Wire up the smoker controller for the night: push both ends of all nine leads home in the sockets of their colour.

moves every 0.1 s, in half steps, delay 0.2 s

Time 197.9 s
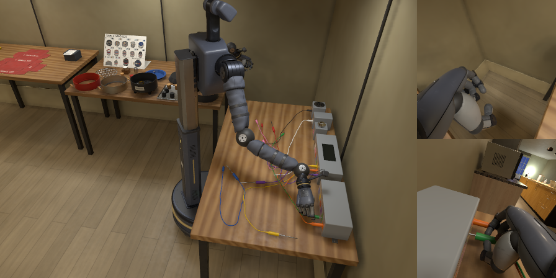C537 R616787487527585454467463413001t514534606i518556609m507545562r490543556l478542551e545740576 L571751791524594475428500431012t517473607i517434608m506456574r490460566l479461560e470741775

R524496504t507525483
R524496504 L504502502
hold
hold
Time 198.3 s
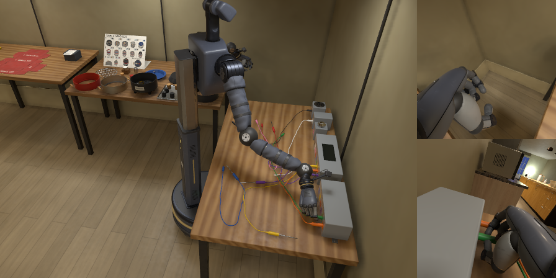C537 R619787487527585454467463413000t514535606i518556609m506545562r490543556l478542551e549738576 L570751791524594475428500431012t517473607i517434608m506456574r490460566l479461560e470741775

R516496503
R508498503e491498495
R502498504
R498498504
hold
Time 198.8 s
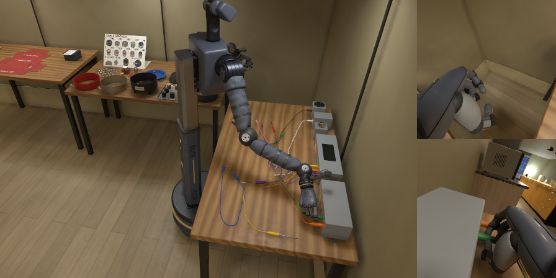C537 R619787487528584454467463413000t513535606i518556609m506545562r490543556l478542551e548738575 L570751791524594475428500430012t517473607i517434608m506456574r490460566l479461560e469741775

hold
R502498504t505519488i505479485 L502500500
Rt502507496i502492496
Rt500499500i500501500 L502502502
